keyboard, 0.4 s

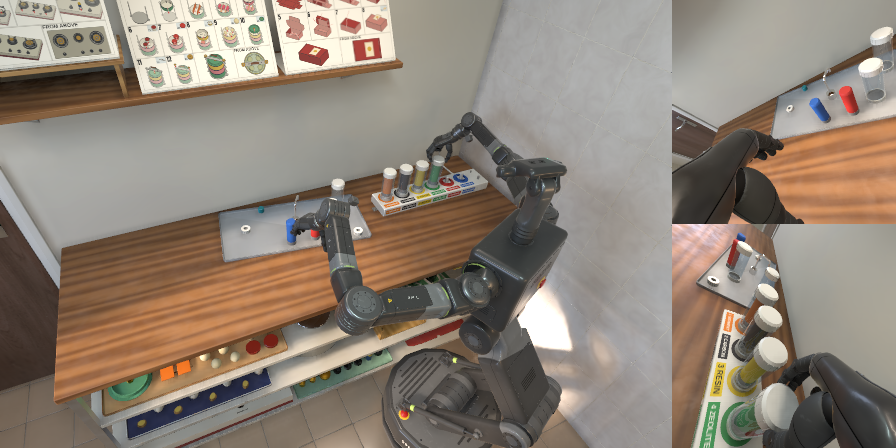R 521 1047 1609, 0 100 0, -100 0 9, 52, tips 15 12 124, 24 80 125, 6 79 125, -10 40 65, -21 39 58. L -33 955 964, 0 100 0, 70 0 -71, 96, tips 15 12 123, 21 -106 124, 4 -106 125, -13 -107 122, -28 -104 102. Base. Camera 2064, 3 68 74, 100 -4 0

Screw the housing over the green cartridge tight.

R> e15 x16 thumb 1 5 -1 index 0 -5 0 middle 0 -3 -1 ring 0 0 -4 little 1 1 -3
